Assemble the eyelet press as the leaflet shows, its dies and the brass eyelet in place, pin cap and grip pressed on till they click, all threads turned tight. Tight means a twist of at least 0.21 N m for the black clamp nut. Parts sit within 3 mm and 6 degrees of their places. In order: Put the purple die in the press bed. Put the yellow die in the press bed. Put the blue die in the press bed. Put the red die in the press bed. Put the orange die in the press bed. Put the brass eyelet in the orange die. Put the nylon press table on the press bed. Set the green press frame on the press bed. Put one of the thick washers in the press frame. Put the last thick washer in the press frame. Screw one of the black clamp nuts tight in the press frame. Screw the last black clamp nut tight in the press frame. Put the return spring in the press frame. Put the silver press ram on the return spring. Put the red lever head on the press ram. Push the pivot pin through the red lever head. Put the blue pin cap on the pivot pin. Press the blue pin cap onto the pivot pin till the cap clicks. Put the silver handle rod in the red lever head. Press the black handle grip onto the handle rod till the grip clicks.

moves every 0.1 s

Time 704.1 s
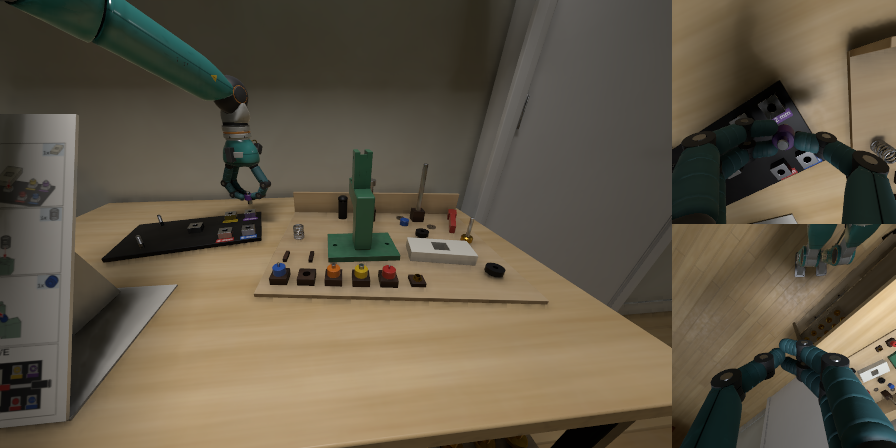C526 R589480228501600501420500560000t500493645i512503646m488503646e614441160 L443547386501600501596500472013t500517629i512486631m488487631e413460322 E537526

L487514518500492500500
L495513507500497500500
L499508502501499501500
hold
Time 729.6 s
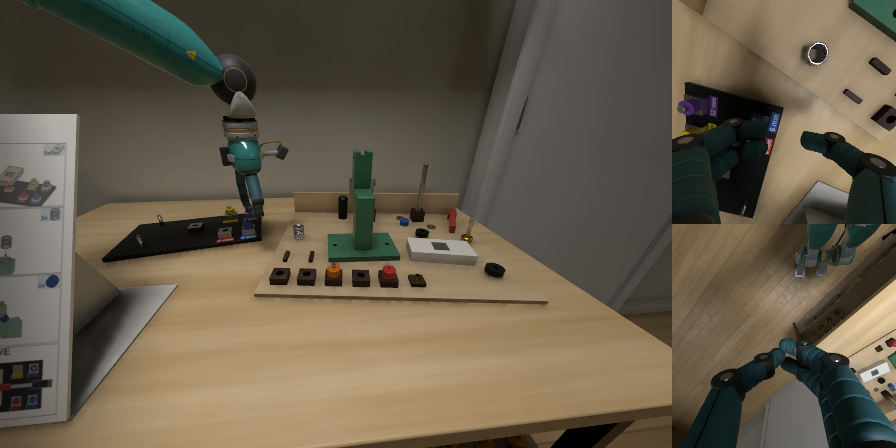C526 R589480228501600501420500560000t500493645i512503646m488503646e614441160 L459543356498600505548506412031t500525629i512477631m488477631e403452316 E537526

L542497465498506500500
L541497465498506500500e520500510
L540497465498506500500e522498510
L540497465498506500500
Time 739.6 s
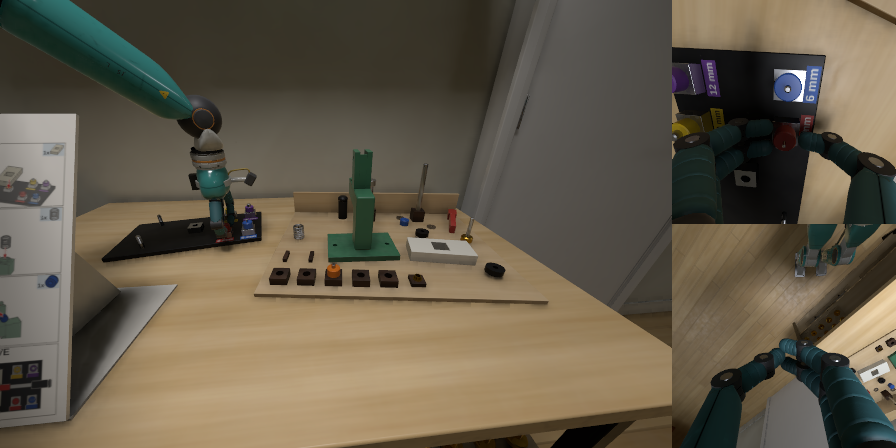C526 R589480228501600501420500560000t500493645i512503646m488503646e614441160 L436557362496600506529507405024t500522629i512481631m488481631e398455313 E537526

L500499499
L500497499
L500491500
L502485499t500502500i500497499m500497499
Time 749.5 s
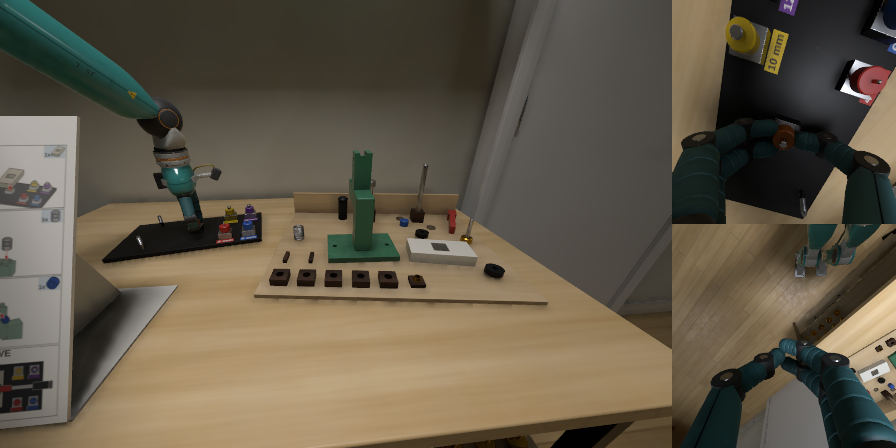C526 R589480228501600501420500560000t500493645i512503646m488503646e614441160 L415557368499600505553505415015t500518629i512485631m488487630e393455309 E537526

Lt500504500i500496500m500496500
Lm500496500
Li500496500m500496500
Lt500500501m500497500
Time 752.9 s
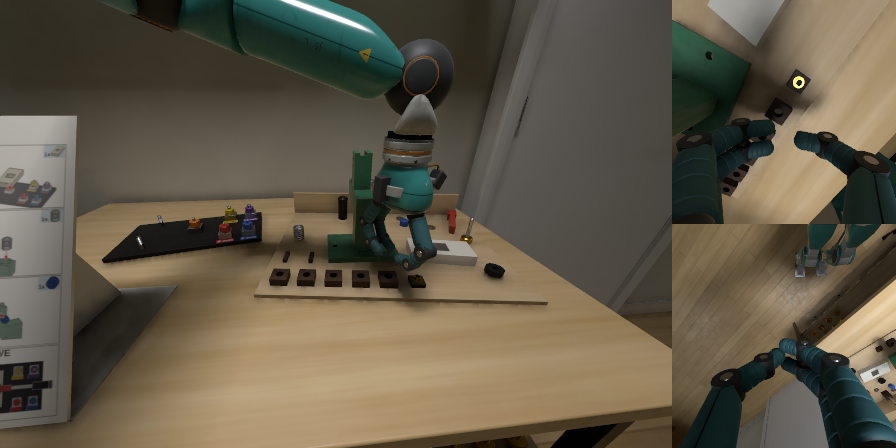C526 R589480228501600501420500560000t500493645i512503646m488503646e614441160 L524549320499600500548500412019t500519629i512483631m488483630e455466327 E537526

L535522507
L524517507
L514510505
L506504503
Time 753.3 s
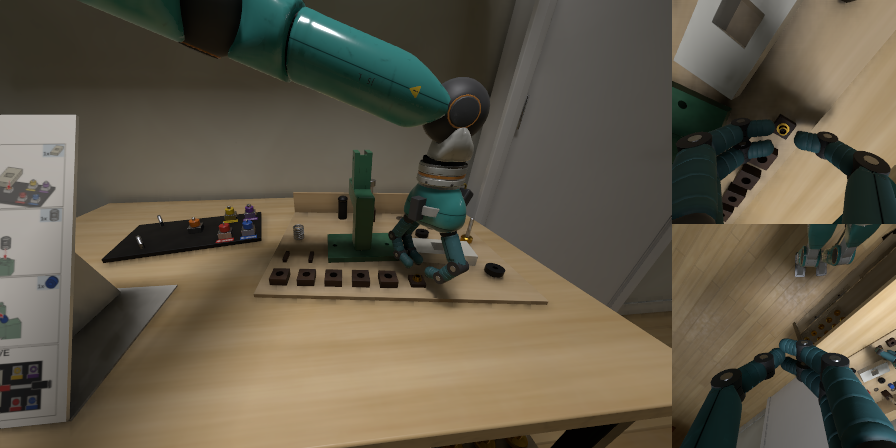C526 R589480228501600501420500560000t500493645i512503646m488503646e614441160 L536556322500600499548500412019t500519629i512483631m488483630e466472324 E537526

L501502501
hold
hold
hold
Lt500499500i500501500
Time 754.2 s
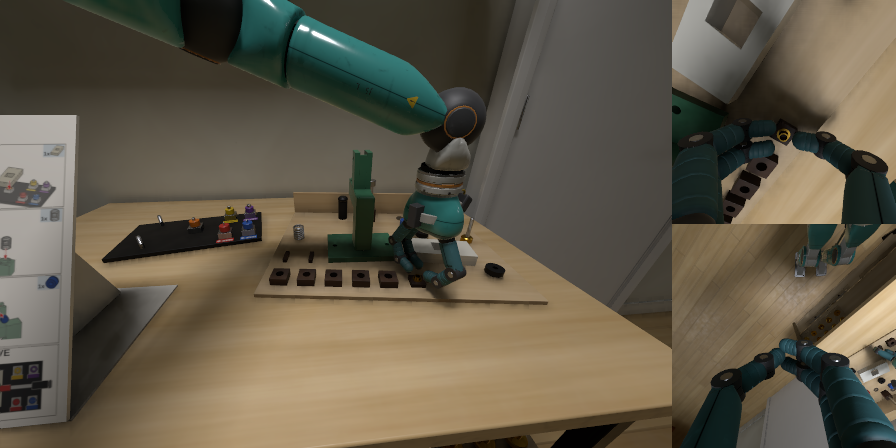C526 R589480228501600501420500560000t500493645i512503646m488503646e614441160 L536558323501600501547500412015t500517629i512485630m488484630e465473324 E537526

L499506500
L500506500t500501501i500500501m500500501
L500505500t500501501i500499501
L500505500
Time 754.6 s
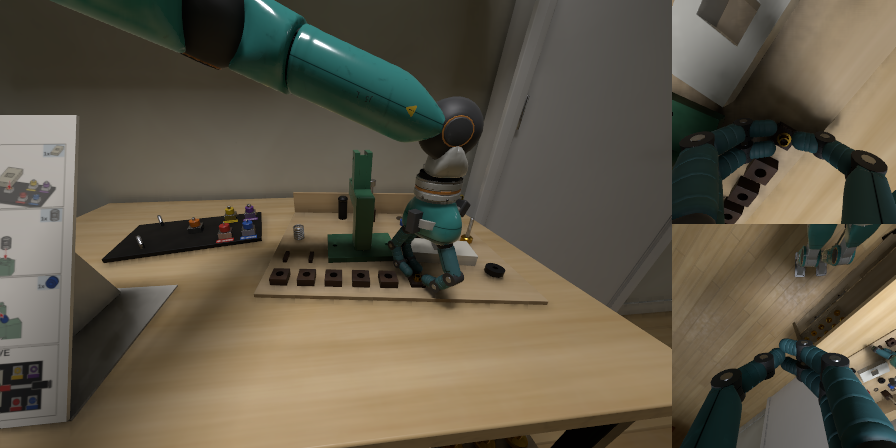C526 R589480228501600501420500560000t500493645i512503646m488503646e614441160 L536560323501600501547500412014t500516629i512485631m488485630e466474324 E537526

L500500500t500501501
hold
hold
Lt500501501
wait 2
Lt500497501i500503500m500503501
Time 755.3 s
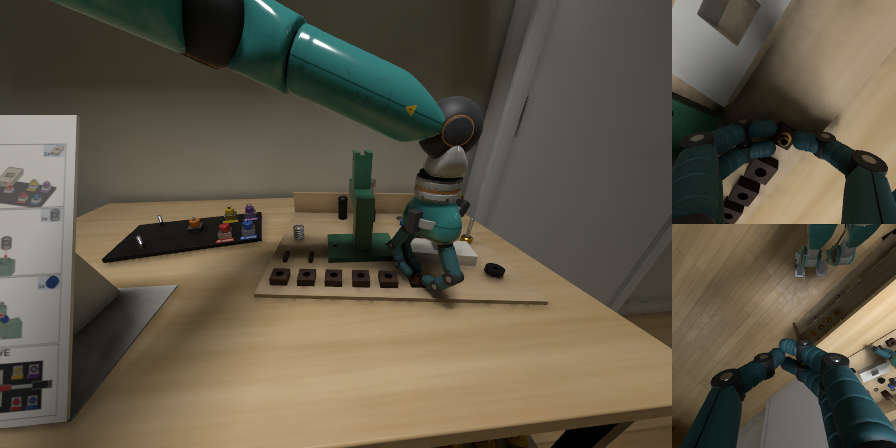C526 R589480228501600501420500560000t500493645i512503646m488503646e614441160 L536560323501600501547500412015t500516629i512485631m488485630e466474324 E537526

Lt500495500i500505500m500505500
hold
Lt500496500i500505500m500505500
Lt500497500i500505500m500502500
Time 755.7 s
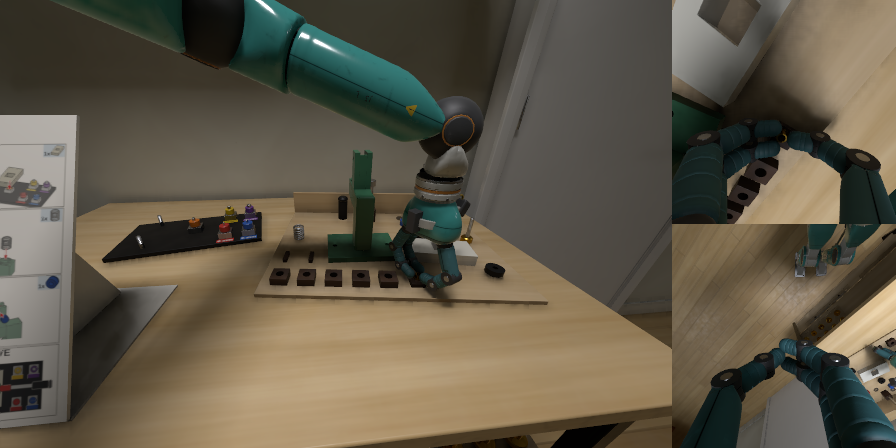C526 R589480228501600501420500560000t500493645i512503646m488503646e614441160 L536560323501600501547500412004t500511629i512490631m488490630e466474324 E537526

Lt500497500i500505500m500499500
Lt500502500i500505500
Lt500500499i500500499m500502499
Lt500498498i500501498m500504499
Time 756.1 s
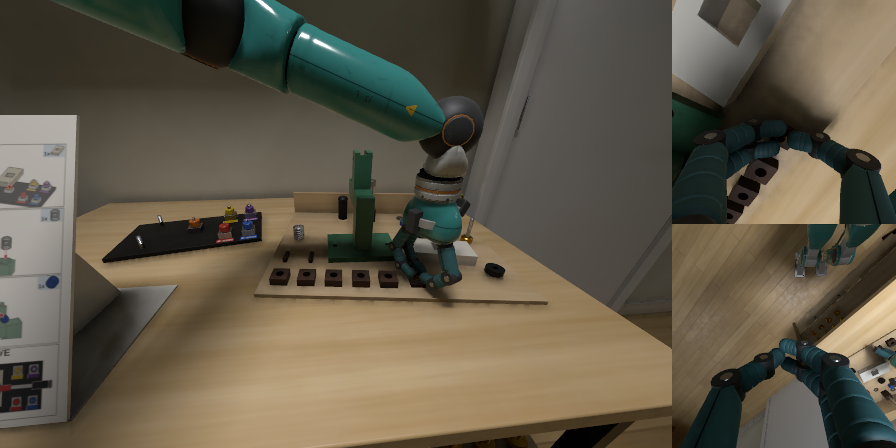C526 R589480228501600501420500560000t500493645i512503646m488503646e614441160 L536560323501600501547500412003t500511629i512494630m488489630e466474324 E537526

Lt500497499i500500499
hold
Li500501500
Lm500504499
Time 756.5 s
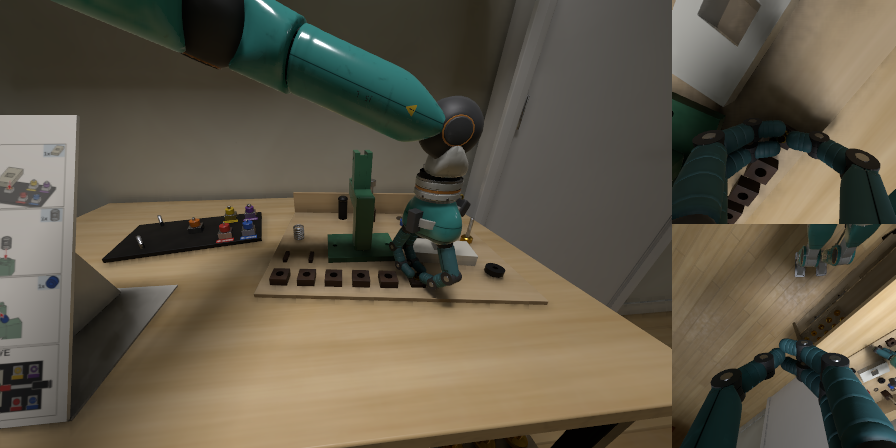C526 R589480228501600501420500560000t500493645i512503646m488503646e614441160 L536560323501600501547500412002t500511629i512493630m488489630e466474324 E537526

hold
Lt500497498
hold
L500499500
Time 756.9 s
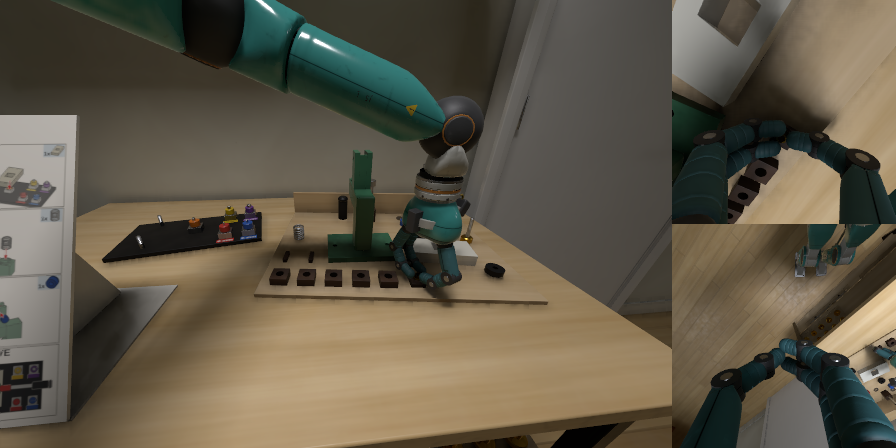C526 R589480228501600501420500560000t500493645i512503646m488503646e614441160 L536560323501600501547500412002t500511629i512493630m488490631e466474324 E537526

L500497500
L500494500
L500491500
L500490500
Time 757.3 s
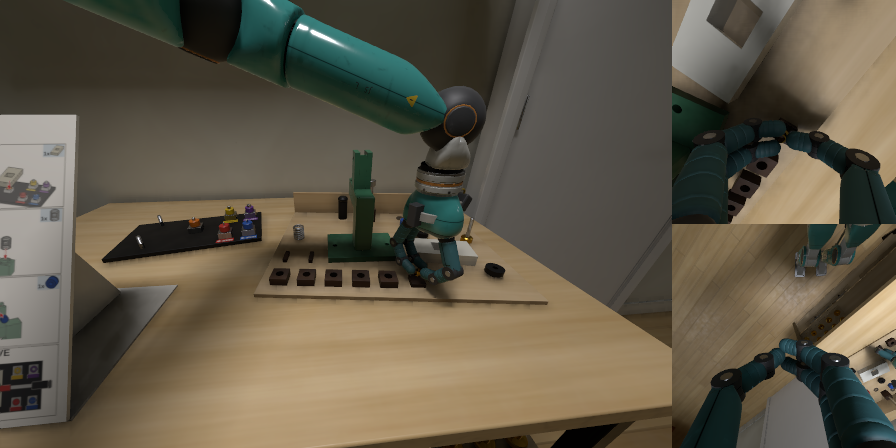C526 R589480228501600501420500560000t500493645i512503646m488503646e614441160 L535557323501600501547500412002t500511629i512494630m488490631e465473324 E537526

L500491500
L499493500m500505497
L497493499
L492491497
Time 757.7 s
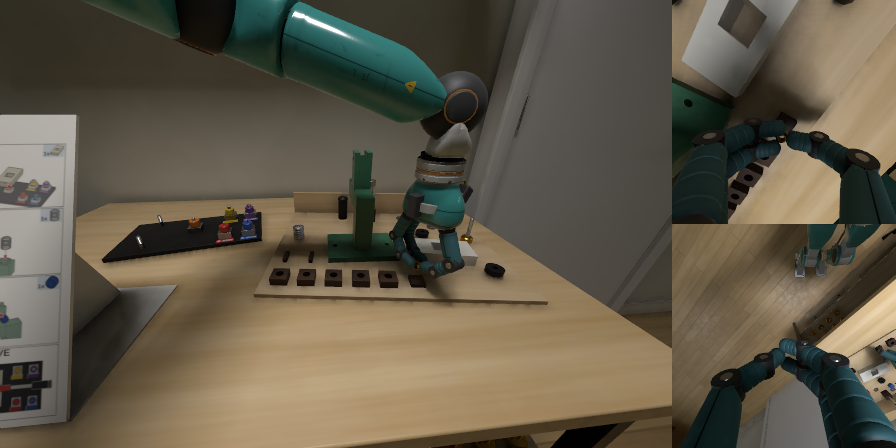C526 R589480228501600501420500560000t500493645i512503646m488503646e614441160 L534554322501600501547500412002t500511629i512494630m488490631e464471325 E537526

L485487496
L476483494
L470481493
L465482497
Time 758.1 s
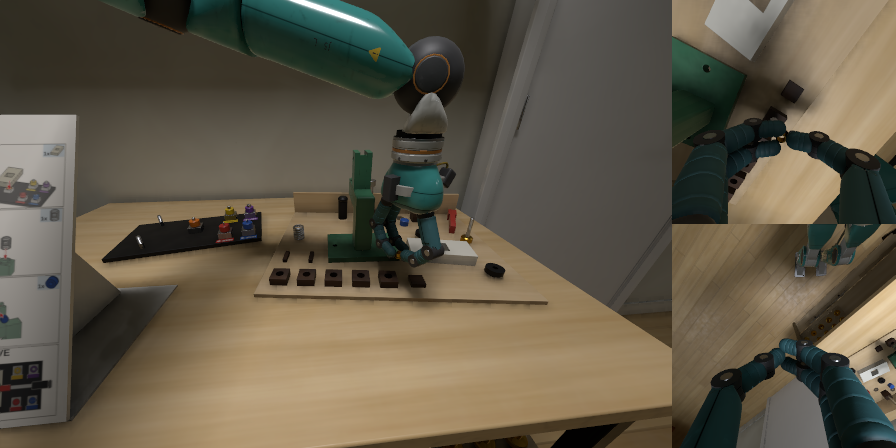C526 R589480228501600501420500560000t500493645i512503646m488503646e614441160 L524546320501600501547500412002t500511629i512494630m488490631e454465327 E537526

L461485502
L460491509
L460497515499499501500
L460500519
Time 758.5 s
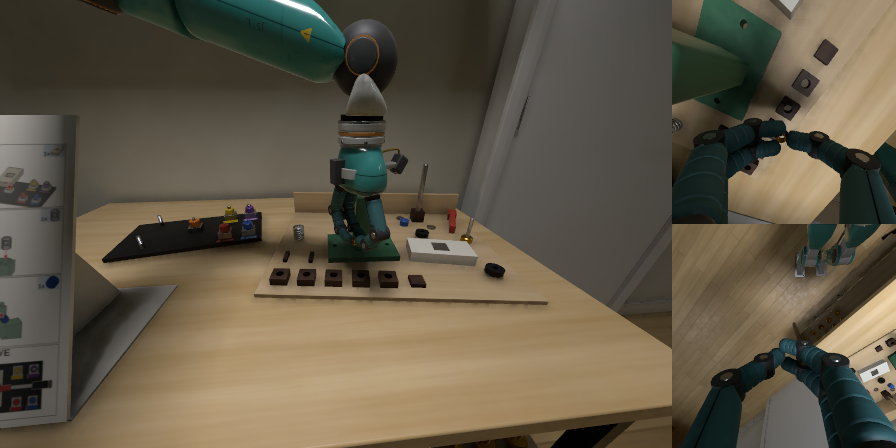C526 R589480228501600501420500560000t500493645i512503646m488503646e614441160 L506543324501600501548500412002t500511629i512494630m488490631e437461327 E537526

L460501520e464491495
L461501519500499500500
L461500520
L460500520500499501500
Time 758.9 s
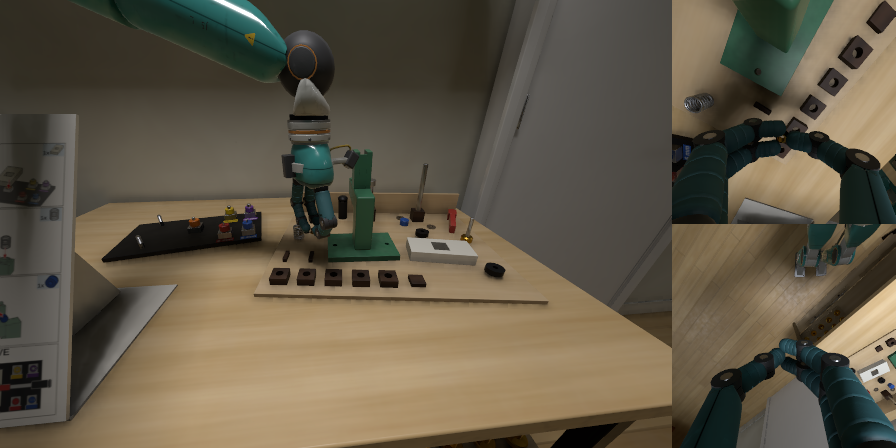C526 R589480228501600501420500560000t500493645i512503646m488503646e614441160 L489543333501600501549500413002t500511629i512494630m488490631e421457324 E537526

L460501520
L461501520
L461501519500499500500
L461500519
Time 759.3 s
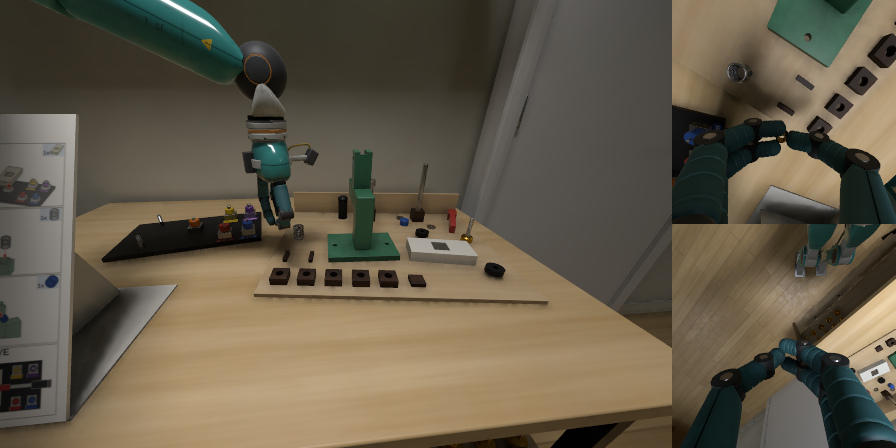C526 R589480228501600501420500560000t500493645i512503646m488503646e614441160 L472543341501600501550500413002t500511629i512494630m488490631e409455319 E537526

L461500520
L461500520500499501500
L460501520
L461501519500499500500t500497499i500500501m500506496
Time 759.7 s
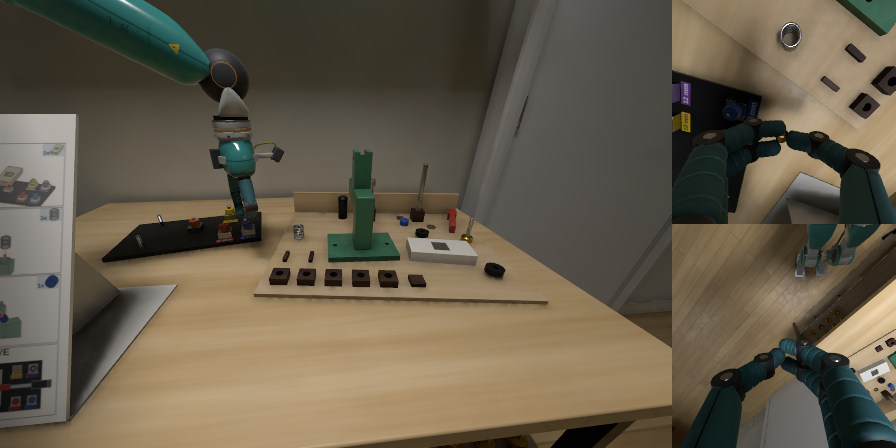C526 R589480228501600501420500560000t500493645i512503646m488503646e614441160 L455544350500600501551501414002t500511629i512494630m488490631e399453314 E537526

L461501520
L461500520
L461500520t500498499m500504498
L461500519500499500500
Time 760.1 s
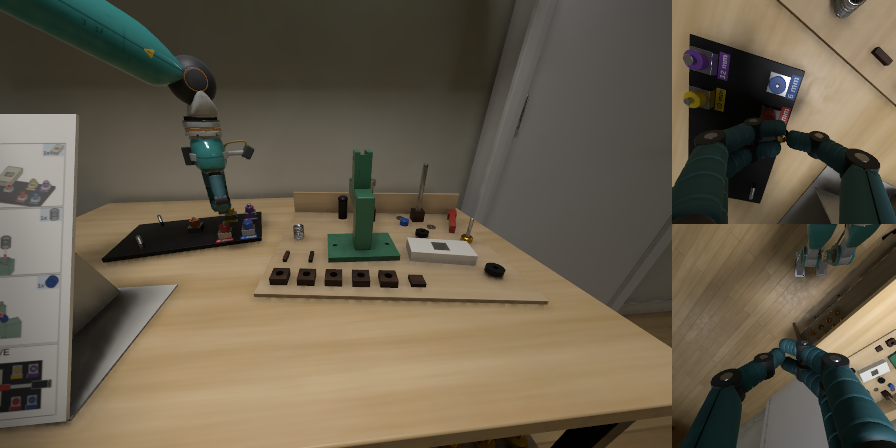C526 R589480228501600501420500560000t500493645i512503646m488503646e614441160 L438544358500600501551500414002t500511630i512494631m488490631e394451309 E537526

L460501519
L461501519500499501500
L462502519
L469507516e501501501
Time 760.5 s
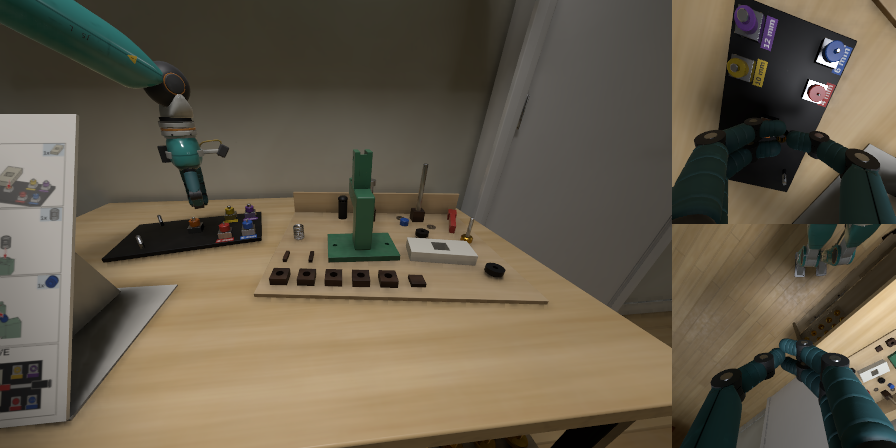C526 R589480228501600501420500560000t500493645i512503646m488503646e614441160 L421545366500600500552500415002t500511630i512494631m488490631e392451307 E537526

L477513511e503504504
L489513507501500500500e503504505
L496515501
L500504501
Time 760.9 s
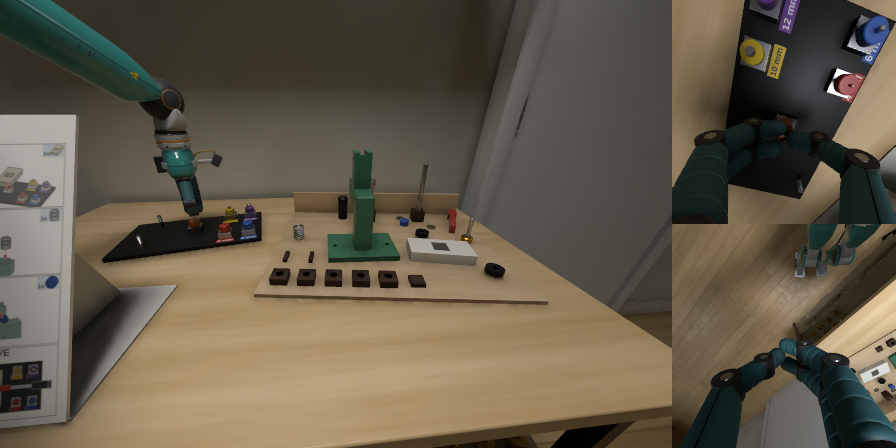C526 R589480228501600501420500560000t500493645i512503646m488503646e614441160 L417550369500600501552501415002t500511630i512494631m488490631e393453309 E537526

Lm500505497
hold
L500501500
hold
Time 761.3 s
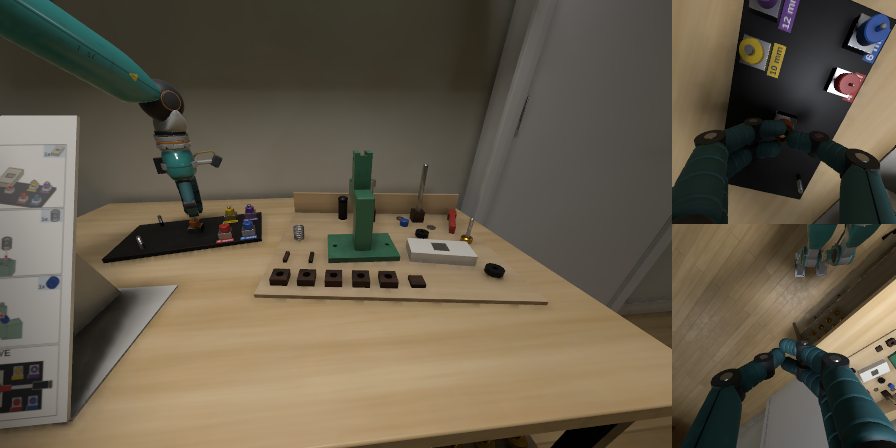C526 R589480228501600501420500560000t500493645i512503646m488503646e614441160 L417550369500600501552501415002t500511630i512494631m488490631e393453309 E537526

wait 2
L500501499
L499502498502500501500
L498504497503500502500
L498505498
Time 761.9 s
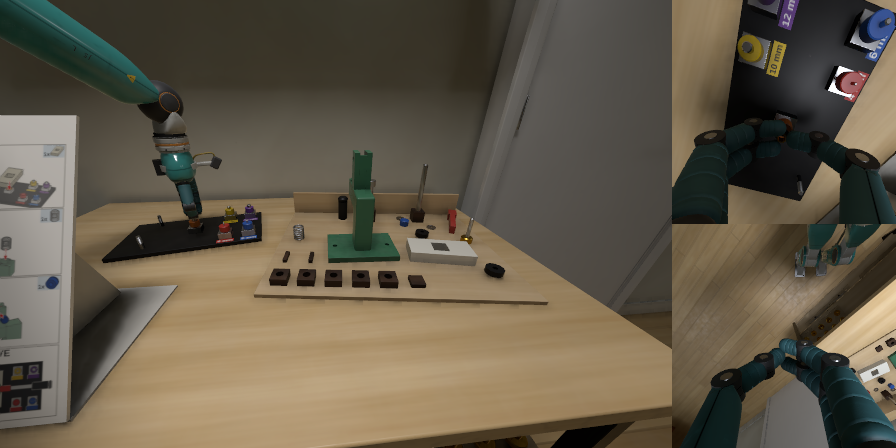C526 R589480228501600501420500560000t500493645i512503646m488503646e614441160 L416551368498600503552503415002t500511630i512494631m488490631e392453308 E537526

L499505499
L500506500
L500506500
L500498500t500498499i500501499m500502500
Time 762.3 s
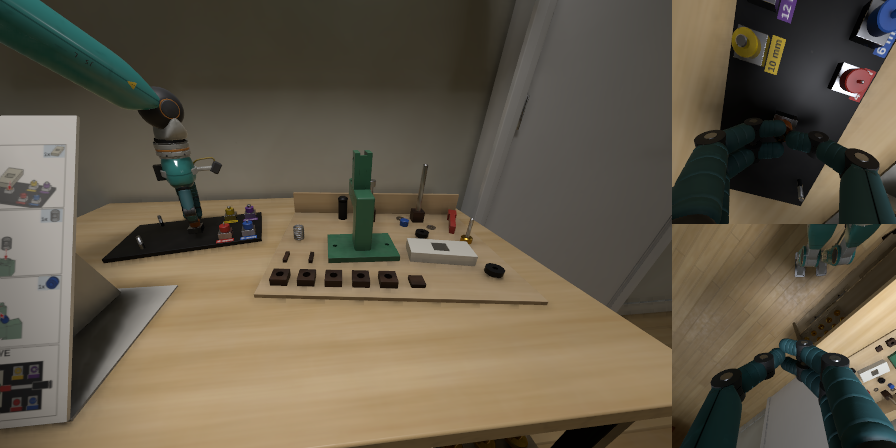C526 R589480228501600501420500560000t500493645i512503646m488503646e614441160 L416554368498600503552504415000t500510629i512494631m488494628e393454309 E537526

hold
hold
Lt500498499i500501499
hold
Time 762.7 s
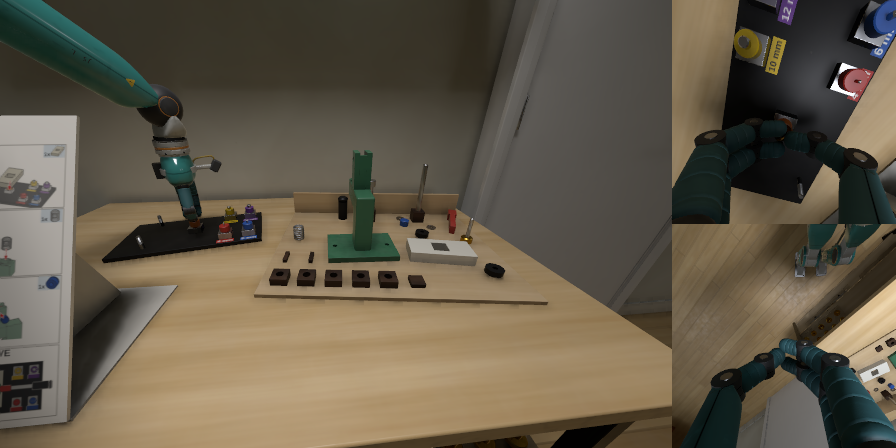C526 R589480228501600501420500560000t500493645i512503646m488503646e614441160 L416552368498600503552504415000t500509629i512494630m488494629e392453308 E537526

hold
hold
L501498499
L501498498501500501500
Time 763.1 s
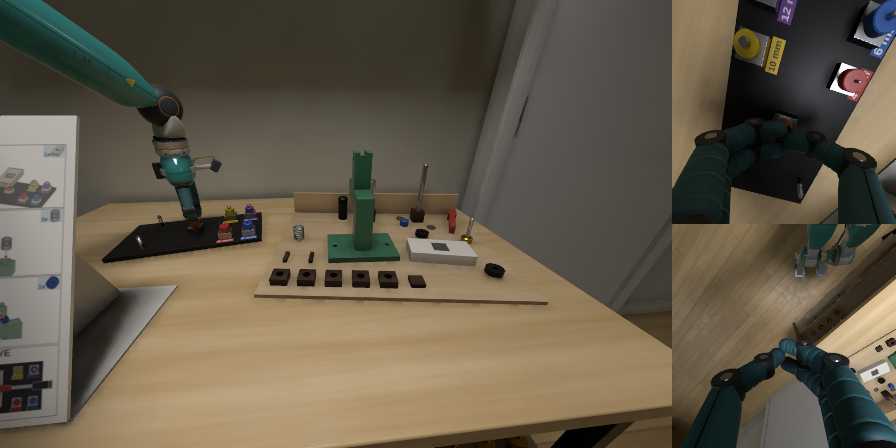C526 R589480228501600501420500560000t500493645i512503646m488503646e614441160 L416552367498600503552504415000t500508628i512495630m488494629e392453308 E537526

L500501498
L500505499500500500500
L500506500i500501500
L500506500m500501500
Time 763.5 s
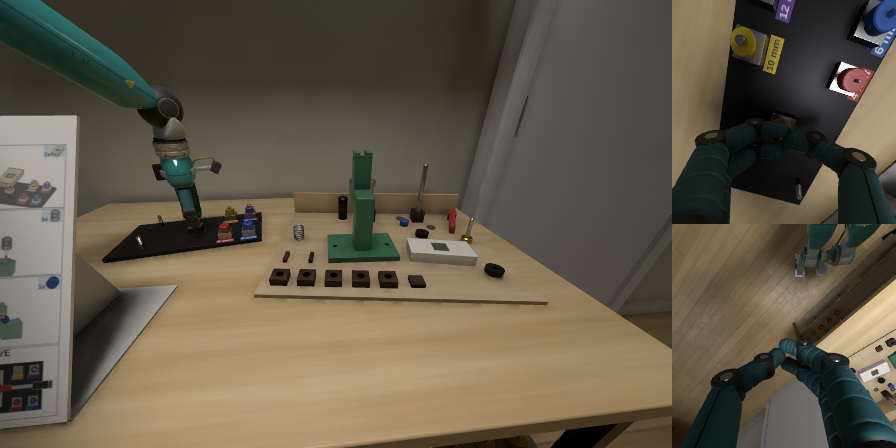C526 R589480228501600501420500560000t500493645i512503646m488503646e614441160 L416553367497600504553505415000t500508628i512496629m488495629e392453308 E537526

L500499500t500499500
hold
L500500500
Lt500499500i500501500
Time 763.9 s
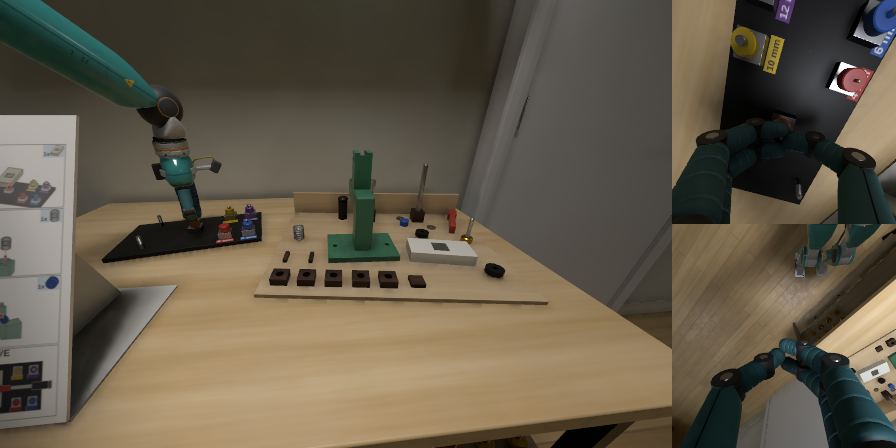C526 R589480228501600501420500560000t500493645i512503646m488503646e614441160 L416553367497600504552505415000t500507628i512496629m488495629e392453308 E537526

hold
Lm500501500
Lt500499499i500501500
L500499500t500500501
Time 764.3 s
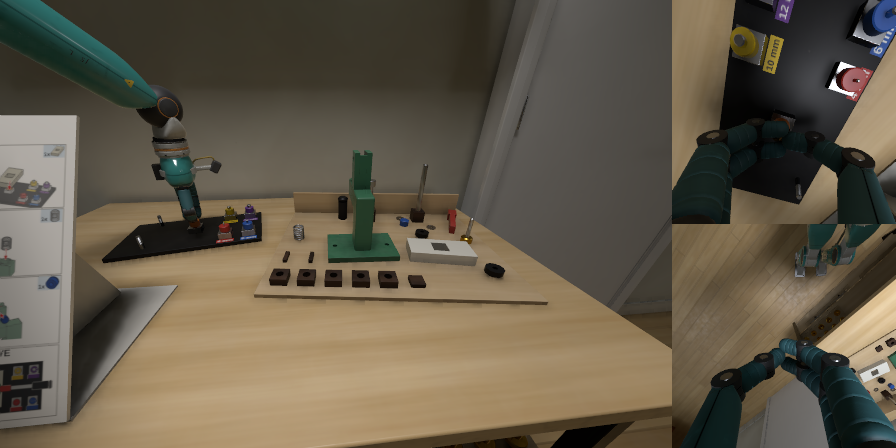C526 R589480228501600501420500560000t500493645i512503646m488503646e614441160 L416553367497600504552505415000t500507628i512496629m488495629e392453308 E537526

L501498499t500499500
hold
L500502500i500501500
L500505500t500498499i500502500m500501500
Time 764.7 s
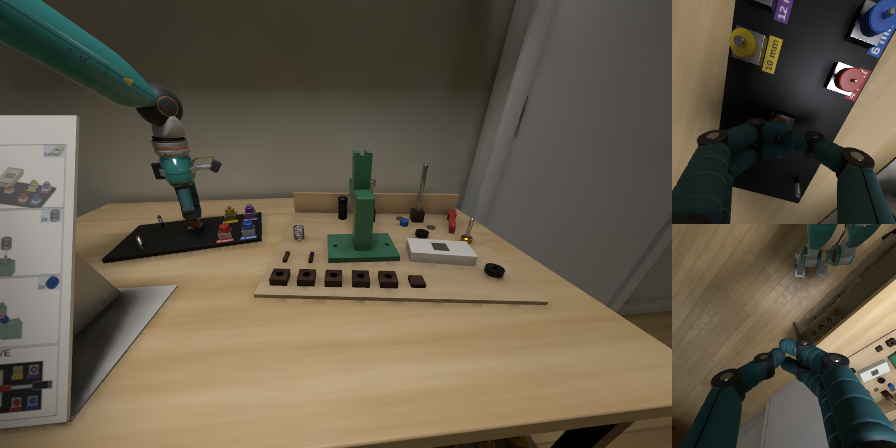C526 R589480228501600501420500560000t500493645i512503646m488503646e614441160 L416553367497600504552505415000t500507629i512496630m488495629e392453308 E537526

L500506500i500502499
L500500500
hold
hold
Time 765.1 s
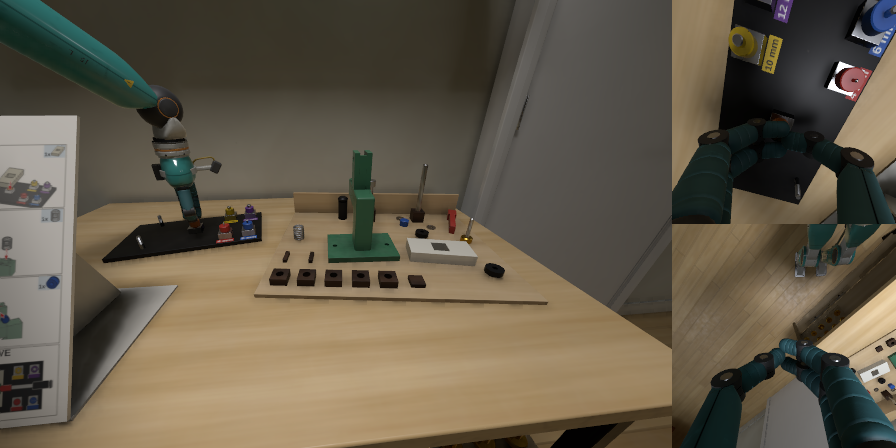C526 R589480228501600501420500560000t500493645i512503646m488503646e614441160 L416553367497600504552505415000t500506628i512497629m488496629e392453308 E537526

Lm500501500
hold
hold
Li500501500
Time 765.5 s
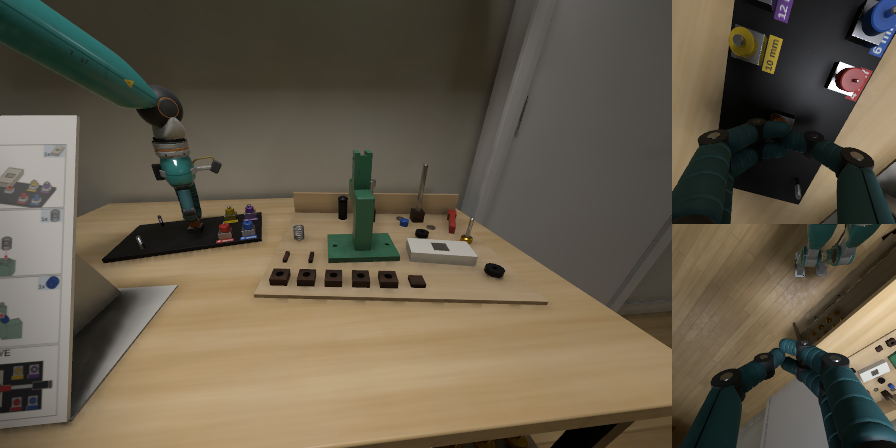C526 R589480228501600501420500560000t500493645i512503646m488503646e614441160 L416553367497600504552505415000t500506628i512497629m488496629e392453308 E537526

Lt500502500i500497501m500497501
Lt500509501i500490501m500490501
Lt500512501i500487501m500487501
Lt500511501i500486501m500487501
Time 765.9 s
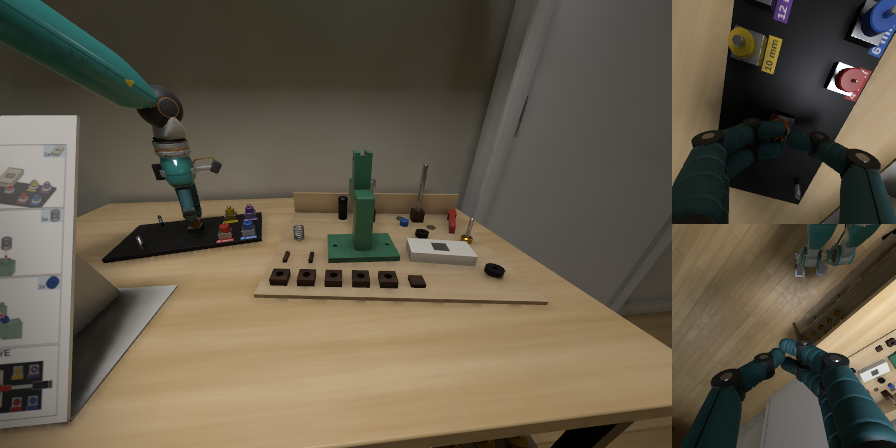C526 R589480228501600501420500560000t500493645i512503646m488503646e614441160 L416553367498600504552505415005t500513629i512491629m488490629e392453308 E537526

Lt500506500i500487501m500489501
Li500494501m500495501
Li500499500m500499500
hold
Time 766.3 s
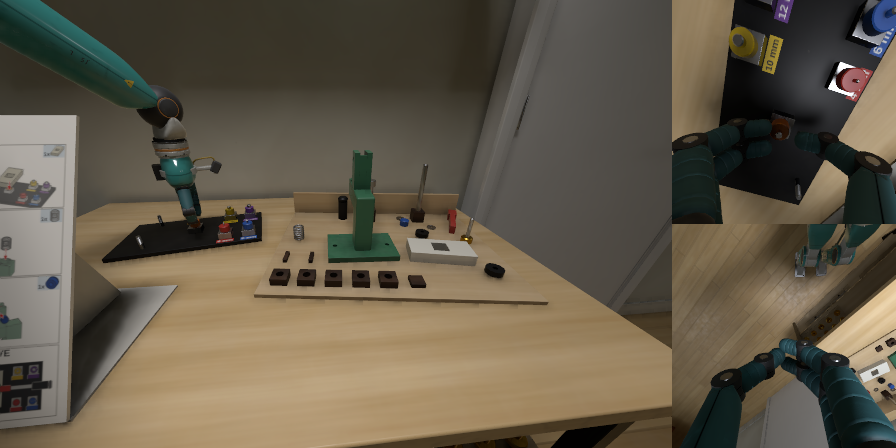C526 R589480228501600501420500560000t500493645i512503646m488503646e614441160 L416553367498600504552505415021t500519629i512480631m488481631e392453308 E537526

hold
Li500501500m500501500
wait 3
L500494500
L498488502t500502500i500498500m500498500
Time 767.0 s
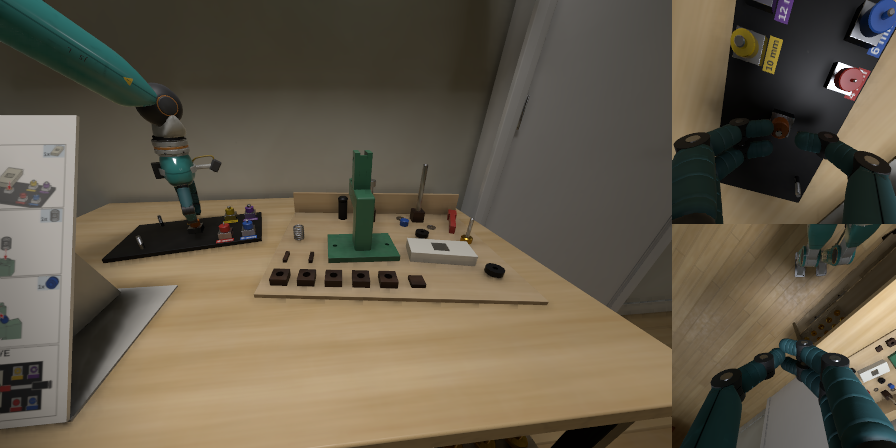C526 R589480228501600501420500560000t500493645i512503646m488503646e614441160 L416551367497600504552505415020t500519629i512482630m488482631e392453308 E537526

L491487508
L483491515
L479497519
L479500520
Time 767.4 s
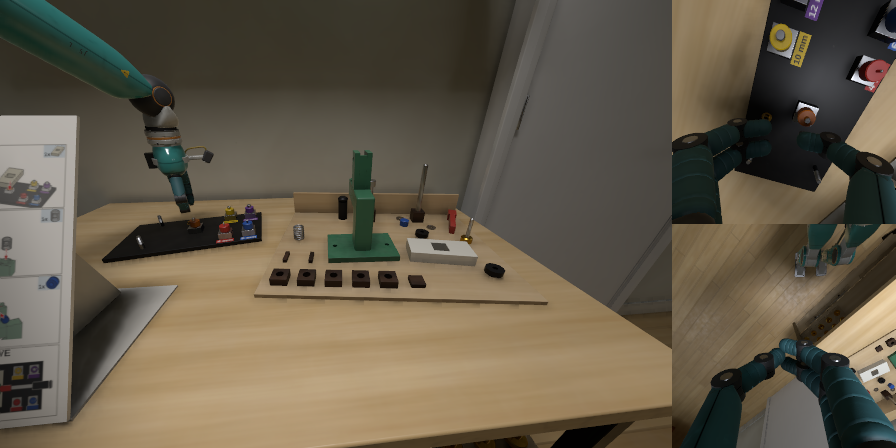C526 R589480228501600501420500560000t500493645i512503646m488503646e614441160 L409548373498600504552505415024t500521629i512480630m488480631e392453308 E537526

L482501516
L486501511
L494500506
L498500502
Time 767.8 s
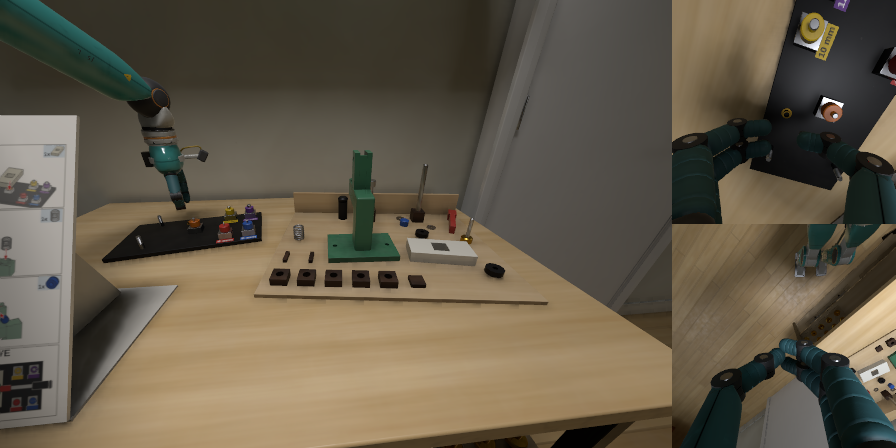C526 R589480228501600501420500560000t500493645i512503646m488503646e614441160 L404548377498600504552504415024t500521629i512480630m488480631e394456310 E537526

hold
hold
hold
L500501501500494500500t500498500i500501500m500501500
L501502501500486500500t500496499i500502499m500503499
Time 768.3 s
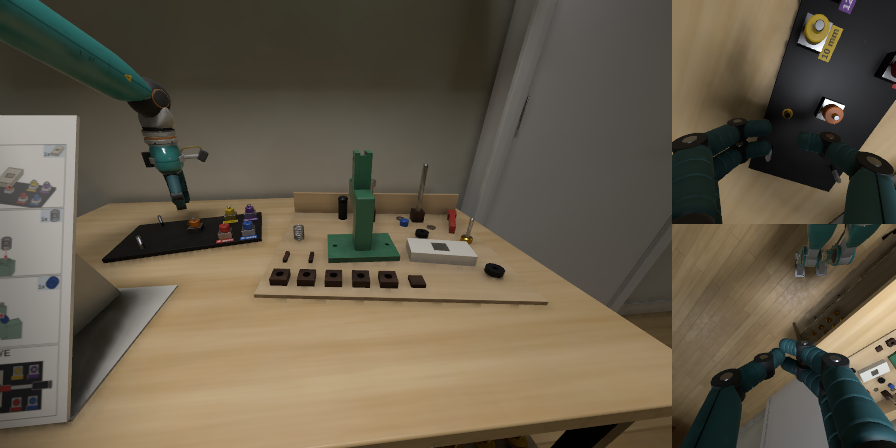C526 R589480228501600501420500560000t500493645i512503646m488503646e614441160 L404549378497600504558505418023t500520629i512480630m488480631e394456310 E537526

L502504502499477499500t500498500i500501500m500501500
L503505503499470498500t500497499i500502499m500502499
L503507503499468498500
L502508502499470499500t500498499i500502499m500502499
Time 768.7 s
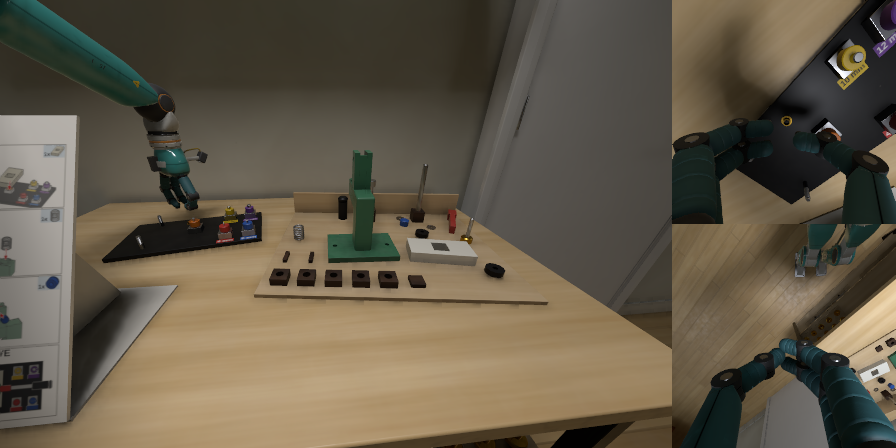C526 R589480228501600501420500560000t500493645i512503646m488503646e614441160 L405551379499600501587501450018t500517628i512482630m488482630e396458312 E537526

L502510501499475499500t500501500i500500501m500500501
L501511501499481500500t500499500i500501500m500502500
L501512501499489500500t500502501i500500501m500500501
L500511500
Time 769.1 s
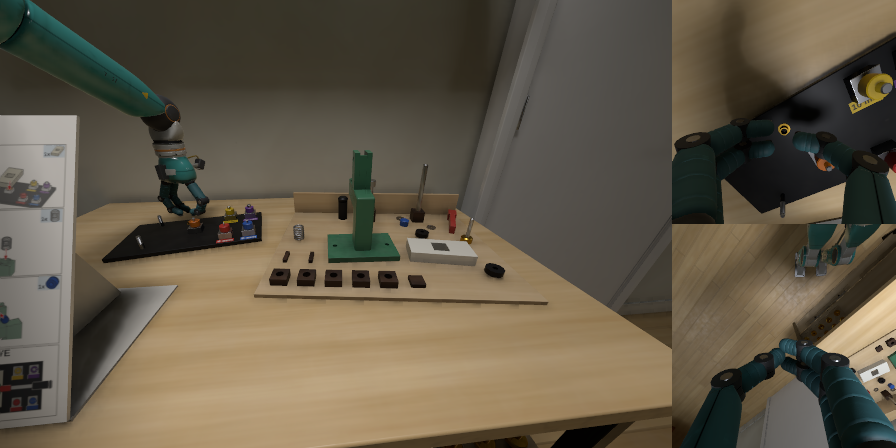C526 R589480228501600501420500560000t500493645i512503646m488503646e614441160 L406556379500600500596500472017t500517629i512483630m488483630e398462314 E537526

hold
L500502500
hold
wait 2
L500501500501500500500t500499500i500501500m500501500
